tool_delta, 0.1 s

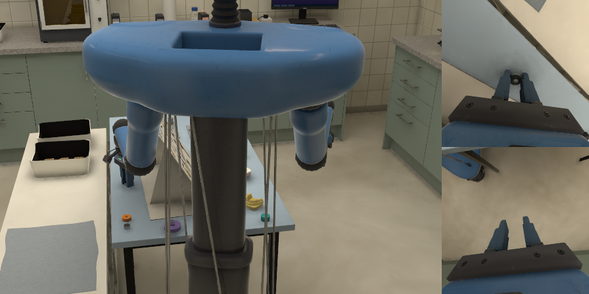R 371 959 1925, 0 100 0, -25 0 97, 33. L -357 1052 1929, 0 100 0, -65 1 76, 24. Base. Camera 1065, 0 42 91, 100 0 0

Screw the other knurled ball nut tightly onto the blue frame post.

R500500500 L501500487500500500476 B500500500
